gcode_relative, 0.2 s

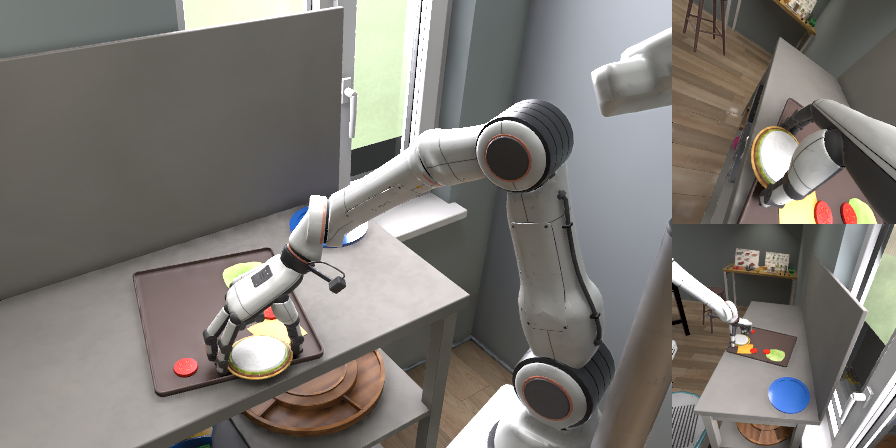R 560 150 26, 0 0 -100, 51 86 0, 124, tips 22 -4 177, 34 141 178, 9 141 178, -14 58 83, -30 58 75. Camera -138 759 907, 55 -64 -54, -75 -66 2

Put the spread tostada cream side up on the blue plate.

G91 G1 X-0.2 Y0.1 Z8.2 A0.0 B0.0 C0.0 S108.9
M100 (ring) 0.5 0.6 -3.0
M100 (little) -0.3 0.5 -1.5
